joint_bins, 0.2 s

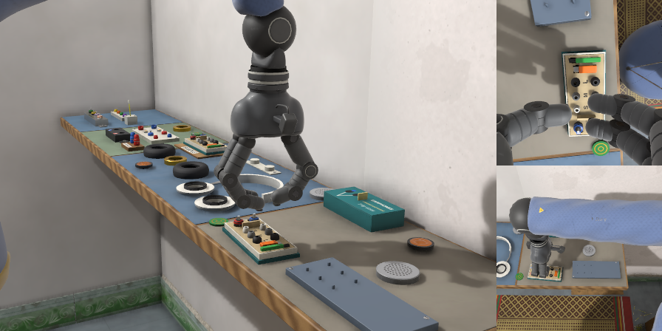R joints 118 5 -102 114 -70 22 6, 553 171 65, -1 1 -100, -97 -24 1, 16, tips 0 -20 159, 15 19 160, -15 18 161. Torso joints 457. Camera 473 -696 361, 6 96 -26, 100 -6 0

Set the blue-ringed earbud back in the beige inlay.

132 127 124 126 132 130 190 27 128 128 128 128 128 128 128 128 128 127
